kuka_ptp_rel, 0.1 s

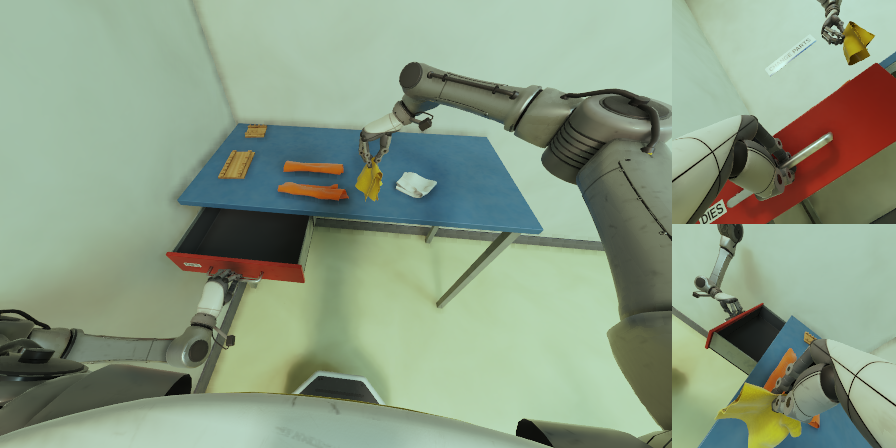R joints 86 38 -76 69 122 -61 -50, 734 -37 325, 0 2 -100, -1 100 2, 0, tips 17 41 135, 25 54 136, 6 54 136, -12 52 131. L joints 13 66 -88 92 -81 -77 153, 438 379 40, 78 -1 -62, -62 -1 -78, 0, tips 18 -47 132, 25 -55 135, 4 -51 133, -11 -57 130. Torso joints 792. Base. Head 6 50. Camera 134 11 738, 63 7 -77, 11 -99 0

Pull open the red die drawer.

R: PTP_REL {A1 -0.02, A2 -0.08, A3 0.02, A4 -0.17, A5 0.02, A6 -0.07, A7 -0.08}
L: PTP_REL {A1 -0.41, A2 0.15, A3 -0.04, A4 0.15, A5 -0.29, A6 -0.31, A7 0.06}
